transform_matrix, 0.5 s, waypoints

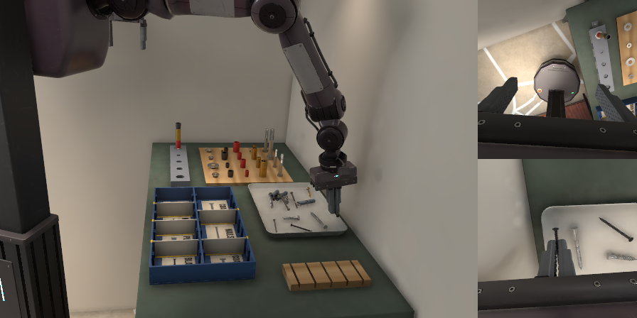R 227 -711 62, 7 -16 -98, -41 90 -17, 3. L 511 34 396, 0 0 -100, 0 -100 0, 110. Base. Camera -765 -666 571, 90 20 -37, 24 -97 6
right matrix: -0.910 -0.410 0.066 0.227 -0.415 0.895 -0.160 -0.711 0.007 -0.173 -0.985 0.062; gripper: 0.003
left matrix: 1.000 -0.001 -0.003 0.511 -0.001 -1.000 0.004 0.034 -0.003 -0.004 -1.000 0.396; gripper: 0.110
base: 0.000 0.000 0.000

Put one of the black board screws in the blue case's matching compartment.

right matrix: -0.909 -0.414 0.044 0.142 -0.416 0.902 -0.112 -0.618 0.006 -0.121 -0.993 0.087; gripper: 0.000
left matrix: 1.000 0.000 -0.001 0.510 0.000 -1.000 0.002 0.035 -0.001 -0.002 -1.000 0.396
